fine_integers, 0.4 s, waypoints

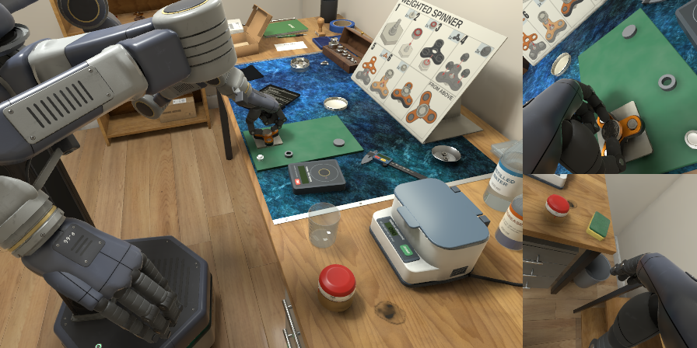R 267 -471 187, 0 0 -100, 94 -34 0, 96, tips 15 -12 123, 21 106 124, 4 106 125, -13 107 122, -28 104 102. L 488 105 28, 0 0 -100, -97 -26 0, 12, tips 17 -27 106, 17 -65 108, 7 -43 72, -10 -40 65, -21 -39 58. Base. Camera 429 -732 594, 3 76 -65, 100 -9 -5
26675,-47083,18662,-25705,-17989,4,9600,1495,-1205,12306,2111,10567,12423,395,10634,12532,-1254,10669,12162,-2815,10436,10223,48781,10501,2835,-24925,19104,-7,1209,1715,-2739,10619,1743,-6549,10750,652,-4348,7242,-988,-4044,6463,-2122,-3918,5822,0,0,0

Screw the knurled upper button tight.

26674,-47076,18671,-25708,-17993,6,9600,1492,-1200,12307,2113,10562,12425,393,10631,12533,-1256,10666,12164,-2816,10434,10224,48837,10437,2723,-16959,26488,53,0,1709,-3245,10444,1838,-5868,10567,652,-4347,6860,-986,-4042,6056,-2090,-3971,5457,-11,20,0
